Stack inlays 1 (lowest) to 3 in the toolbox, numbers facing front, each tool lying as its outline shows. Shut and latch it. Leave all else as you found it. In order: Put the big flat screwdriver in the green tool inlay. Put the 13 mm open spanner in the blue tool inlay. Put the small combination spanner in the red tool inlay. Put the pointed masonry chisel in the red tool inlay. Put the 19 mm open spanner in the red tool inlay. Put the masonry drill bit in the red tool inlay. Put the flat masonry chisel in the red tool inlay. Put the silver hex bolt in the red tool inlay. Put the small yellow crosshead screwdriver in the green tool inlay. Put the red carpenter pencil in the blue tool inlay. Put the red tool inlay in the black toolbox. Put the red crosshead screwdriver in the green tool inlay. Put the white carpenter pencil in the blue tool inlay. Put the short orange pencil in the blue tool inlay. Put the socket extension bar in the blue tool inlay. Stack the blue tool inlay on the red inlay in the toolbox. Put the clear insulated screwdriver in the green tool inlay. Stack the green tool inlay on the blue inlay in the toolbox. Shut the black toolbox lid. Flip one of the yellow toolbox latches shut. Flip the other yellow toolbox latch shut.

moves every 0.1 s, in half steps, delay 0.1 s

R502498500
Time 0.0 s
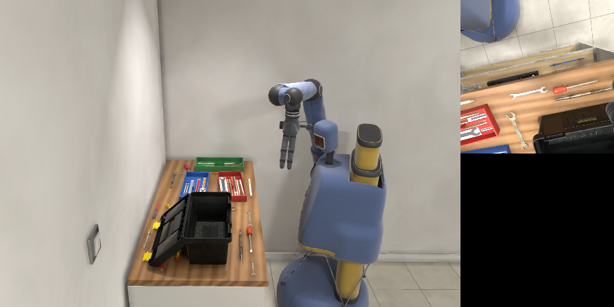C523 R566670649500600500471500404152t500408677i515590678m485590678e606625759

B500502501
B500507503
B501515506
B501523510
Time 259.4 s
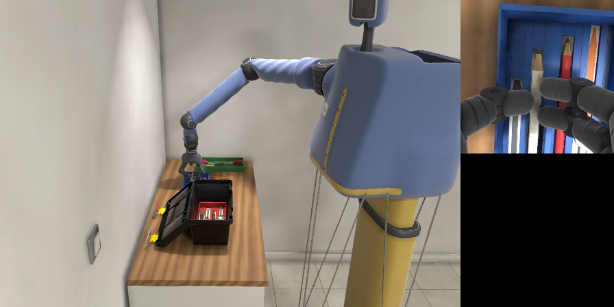C523 R451754757500598522600501498002t500486659i515511660m485511660e530600768

Re491504494
hold
hold
Ri500497499m500497499
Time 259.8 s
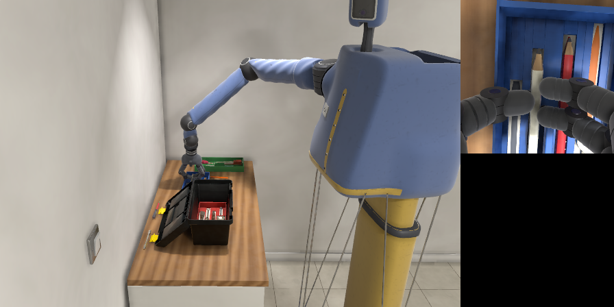C523 R451754757500598521600501498002t500486659i515511660m485511660e529600768

Rt500503498i500498499m500498499
Rt500501500i500499500m500499500
Rt500499500i500501500m500501500
Rt500498500i500502500m500502500
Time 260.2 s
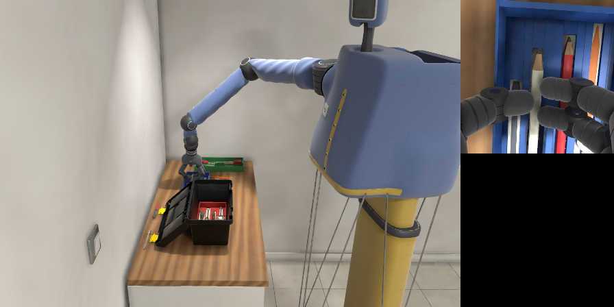C523 R451754757500598521600501498003t500486659i515511661m485511660e529600768

Rt500496500i500504500m500504500
Rt500496500i500506500m500506500
hold
hold
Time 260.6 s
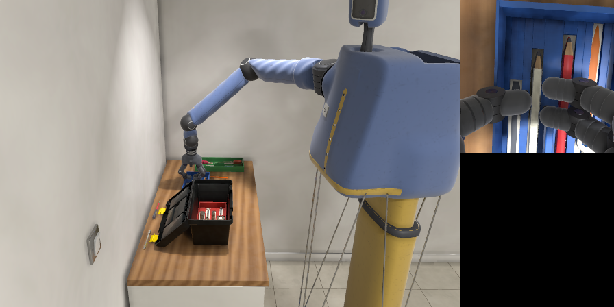C523 R451754757500598521600501498011t500482659i515516661m485516660e529600768

hold
hold
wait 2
R502478498
R503460496t500497500i500503500m500503500
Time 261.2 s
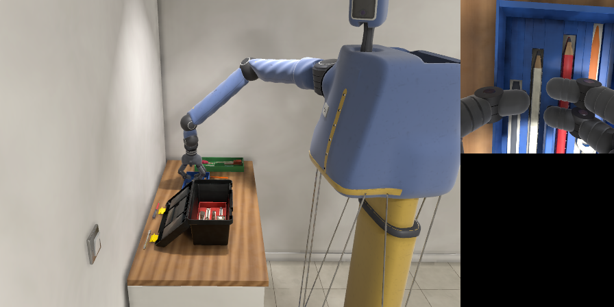C523 R451753757500598522600501498014t500481659i515518661m485518660e530599769

R504446490498500500500t500488502i500511500m500512500
R504440487494500499500t500487500i500512500m500512500
R504448487494500499500
R504462489496500497500m500504500
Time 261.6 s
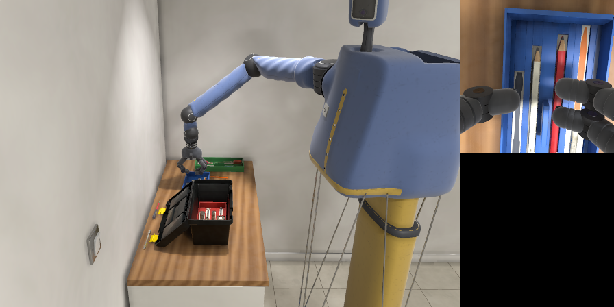C523 R451741755499598518600501498037t500469659i515529661m485529660e535595772

R503480492498500498500
hold
hold
hold
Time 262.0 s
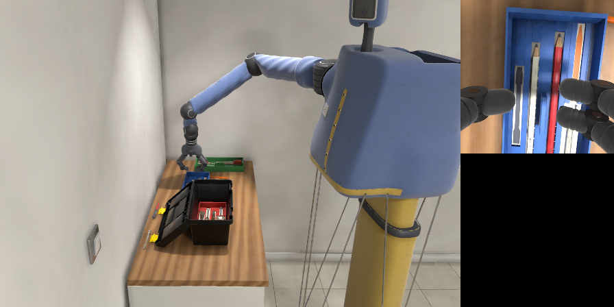C523 R451739754500598518600500498040t500468659i515530661m485530660e535595772

R513494504498512500500t500507500i500495500m500496500
R527494511498528502500t500508500i500488500m500488500
R541496519496542501500
R550498527494554501500i500494499m500495500
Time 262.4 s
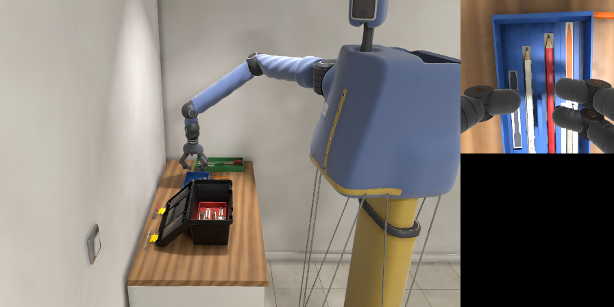C523 R456739757503599515598500478024t500475659i515521661m485521660e540595775

R554498529494560501500i500497499m500497500
R556496528493560503500t500502500
R558496528495560503500t500503500e543496520
R556496528495562503500t500500499e549490521
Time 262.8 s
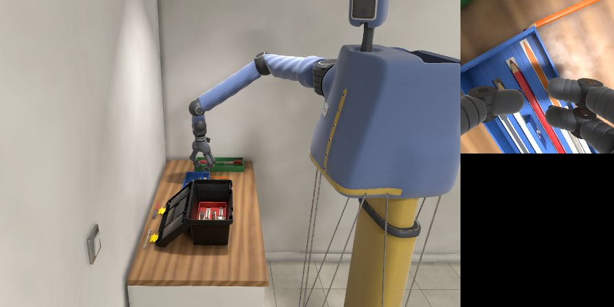C523 R468739764507599509577500437019t500477659i515518660m485519660e551594780

R556496530495562505500t500502499i500498499m500497499e551492521
R558496530495562505500t500503500i500499500m500499500
R558496530495560505500t500503499i500499499m500498499
R558498528497560506500t500504498i500497499m500497498
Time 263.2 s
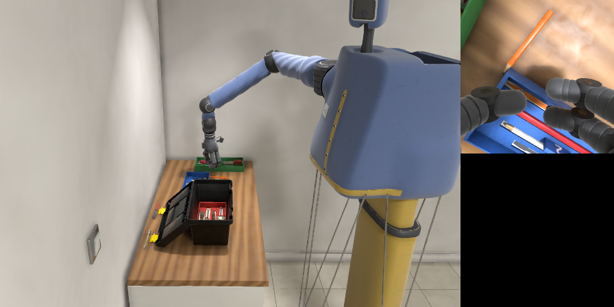C523 R481739770505600503539500408015t500480658i515517660m485517660e565592785

R556500528497562506500t500501500i500501500m500501500
R556506528497560506500t500500501i500501501
R553526525499554506500i500502501
R543544520499544506500
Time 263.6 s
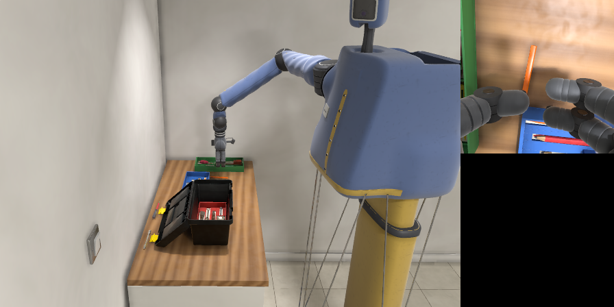C523 R492742777502600500494500400014t500481658i515517660m485518660e578591788

R527546511500526502500
R510536504
R500520498502502502500
hold
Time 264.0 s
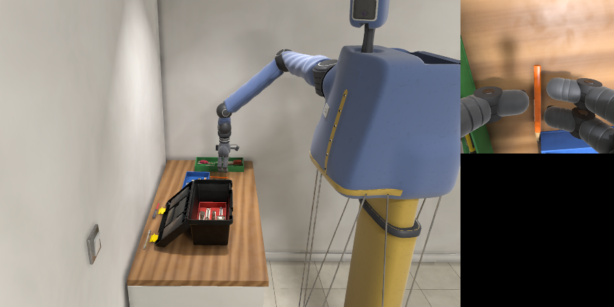C523 R495751778501600500482500402015t500481658i515518660m485518660e576592788

hold
R504494499
hold
hold
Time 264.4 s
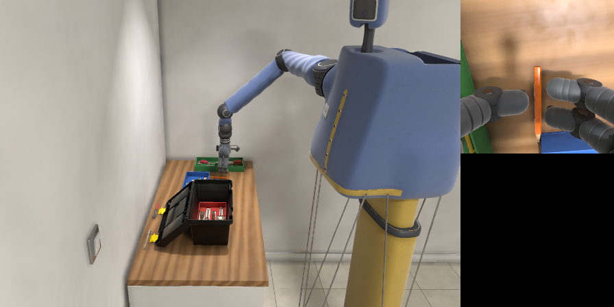C523 R496751778500600500482500402015t500481658i515518660m485518660e577592788

R500498498
hold
R500496498
hold
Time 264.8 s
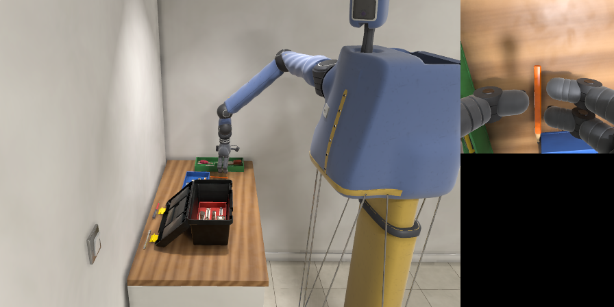C523 R495751778500600500482500402015t500481658i515518660m485518660e576592788

hold
hold
R501518496500494500500
R501540496498490500500
R498544498500490500500
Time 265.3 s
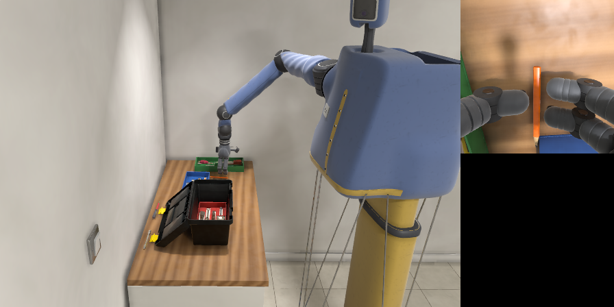C523 R495756778500600500486500401015t500481658i515518660m485518660e573593787

R500536500500492500500
R501528496
R504520499
R504508499
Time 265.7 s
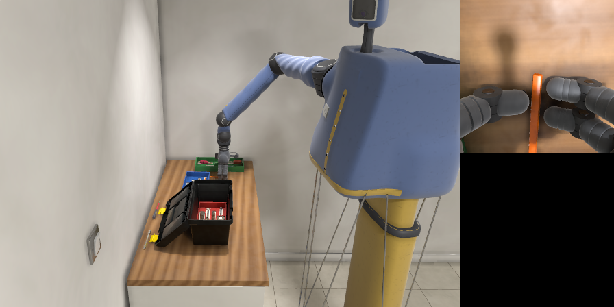C523 R495763778501600499489499401014t500481658i515518660m485518659e568596785

R504502499
hold
Rt500500501
hold
R502498498i500501501m500501501
R502494498t500504501i500497501m500497501
Ri500496501m500496501
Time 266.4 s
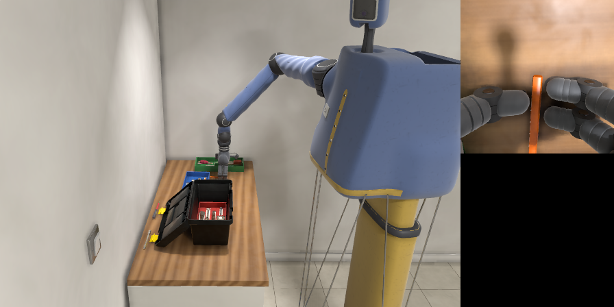C523 R495763778501600499489500401014t500481658i515518660m485518660e568596785

Rt500504500i500495500m500495500
Rt500504500i500495500m500495500
Ri500495500m500495500
Rt500504500i500495500m500495500
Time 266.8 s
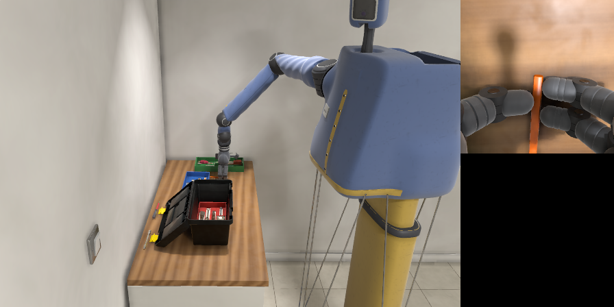C523 R495763778501600499489500401004t500486659i515513660m485513660e568596786

R502496498t500500499i500499499m500499499
Rt500501498i500498498m500499498
R502496498t500502498m500498498
R502488498t500503498i500498499
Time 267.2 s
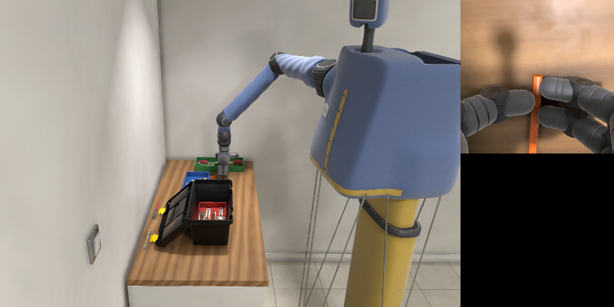C523 R495763778501600499489500401002t500486658i515511660m485511660e568596786

R502478498
R502464498t500504498i500497499m500497499
R500452498
R502450498t500505498
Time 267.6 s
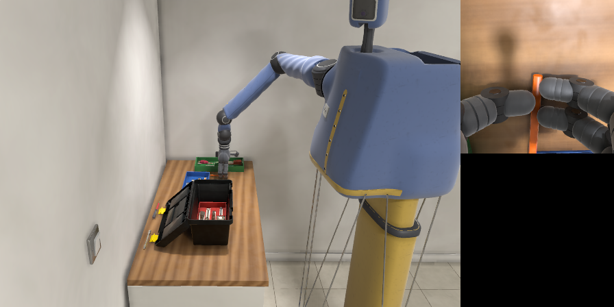C523 R495757778500600500489500401002t500486658i515511660m485511660e573593787

R502456498m500496498
R500472498i500496498
hold
R500498498
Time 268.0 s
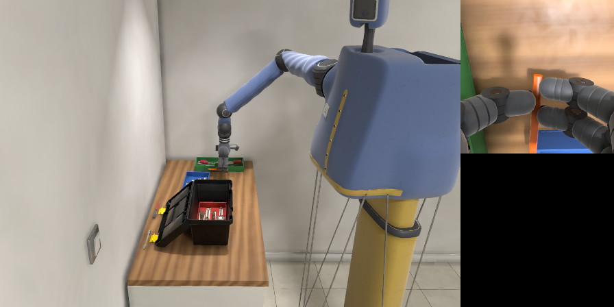C523 R495750778500600500489500401002t500487659i515511660m485511660e576592788

hold
hold
hold
hold
R504496499
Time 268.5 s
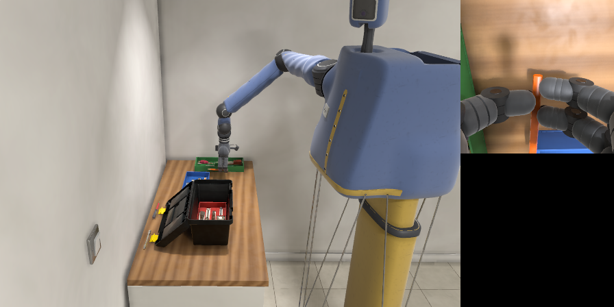C523 R495750778501600499489500401002t500487659i515511660m485511660e576592788

hold
R502496498
hold
hold
R499474496500504500500
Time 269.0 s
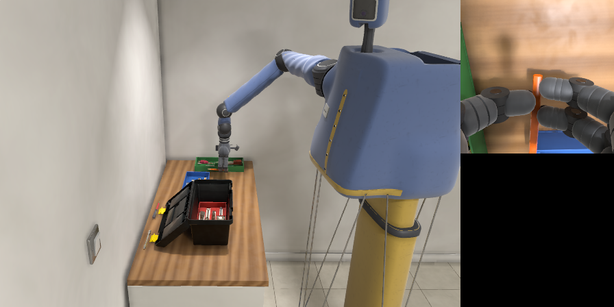C523 R495750778501600499489500401002t500487659i515511660m485511660e576592788

R491454490500514498500
R481458481499532492500
R470472471496548487500
R461484465494556485500e430510484
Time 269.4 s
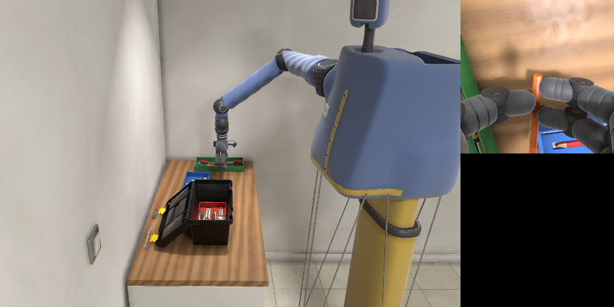C523 R491742774505600498467499406002t500487659i515511660m485511660e573592787

R459494465494560485500e428510480
R461498465492560486500e434512481
R467498466490558488500e446512483
R465494466490558490500
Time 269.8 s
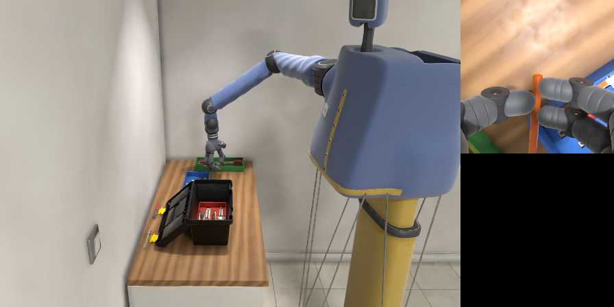C523 R482742767512598488428500431002t500487659i515511660m485511660e561594784

R465496466487558492500
R465498466487558492500
R465496466487558494500
R467496468486556498500
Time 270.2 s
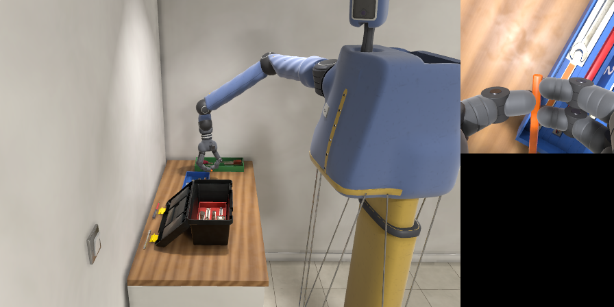C523 R473742759510596474405501469002t500487659i515511660m485511660e556596782

R470498471486552500500
R480496476488542500500
R487496484492528501500
R493496493496514501500
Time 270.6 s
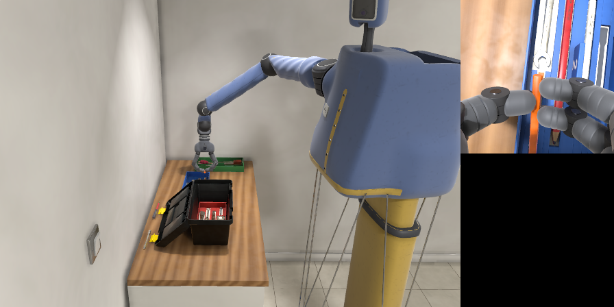C523 R467742753501593464400501501001t500487659i515511660m485511660e557597782

hold
hold
R504496499500500502500
hold
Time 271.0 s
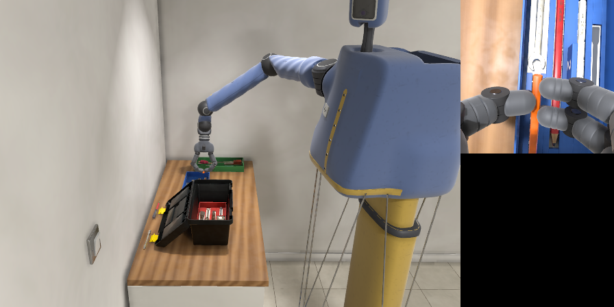C523 R467742753500593463400501503001t500487659i515511660m485511660e558596782

hold
R501508492
R500522488
R499526492
